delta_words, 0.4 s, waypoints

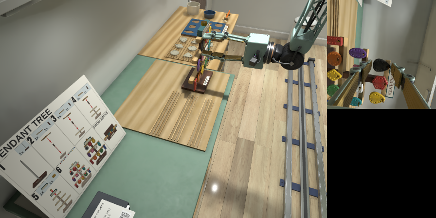R 194 542 994, -92 7 38, -6 -100 3, 67. Base. Camera 1656, 0 68 73, 100 0 0

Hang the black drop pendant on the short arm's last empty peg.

R right 74 up 17 near 29 tipaway 0 B500500500
